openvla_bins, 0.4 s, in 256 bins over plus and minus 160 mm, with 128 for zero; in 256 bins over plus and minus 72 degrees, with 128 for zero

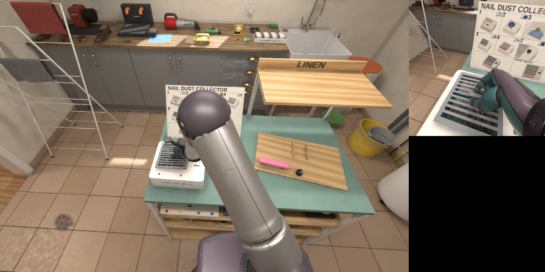R -146 81 895, -53 54 65, 11 -72 68, 7, tips 15 31 124, 16 60 125, 7 45 63, -10 43 56, -22 42 51. Base. Camera 846, 0 -64 -76

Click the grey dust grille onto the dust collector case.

127 129 131 131 126 130 0 128 128 128 128 128 128 128 128 128 128 128 128 128 128 128 128 128 128
